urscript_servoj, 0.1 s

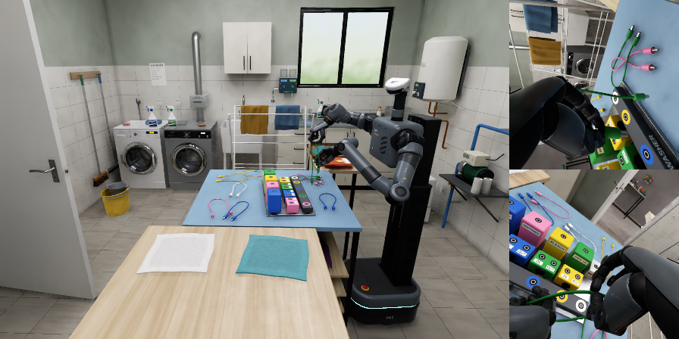R joints 88 57 -64 131 68 -99 98, 496 -28 287, 1 0 -100, 99 -16 1, 0, tips 18 45 108, 25 60 108, 6 45 63, -14 43 56. L joints 22 38 -15 128 -127 71 126, 490 42 182, 69 1 -72, -4 100 -2, 0, tips 17 -37 123, 24 -56 124, 6 -51 124, -13 -49 121. Torso joints 705. Base. Camera 958 1625 736, -6 -94 -34, -100 6 0
servoj([1.5358, 0.9898, -1.1120, 2.2821, 1.1804, -1.7336, 1.7191]) # right
rq_move(255) # right
set_thumb([0.018, 0.045, 0.108]) # right
set_index([0.025, 0.060, 0.108]) # right
set_middle([0.006, 0.045, 0.063]) # right
set_ring([-0.014, 0.043, 0.056]) # right
servoj([0.3830, 0.6701, -0.2627, 2.2288, -2.2242, 1.2344, 2.2001]) # left
rq_move(255) # left
set_thumb([0.017, -0.037, 0.123]) # left
set_index([0.024, -0.056, 0.124]) # left
set_middle([0.006, -0.051, 0.124]) # left
set_ring([-0.013, -0.049, 0.121]) # left
set_torso([0.705])
set_base([0.000, 0.000, 0.0000])

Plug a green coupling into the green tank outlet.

rq_move(254) # right
set_thumb([0.020, 0.060, 0.098]) # right
set_index([0.024, 0.047, 0.101]) # right
set_middle([0.006, 0.044, 0.064]) # right
set_ring([-0.013, 0.043, 0.056]) # right
servoj([0.3819, 0.6705, -0.2620, 2.2295, -2.2236, 1.2337, 2.1999]) # left
set_thumb([0.018, -0.042, 0.121]) # left
set_index([0.025, -0.053, 0.123]) # left
set_middle([0.006, -0.050, 0.123]) # left
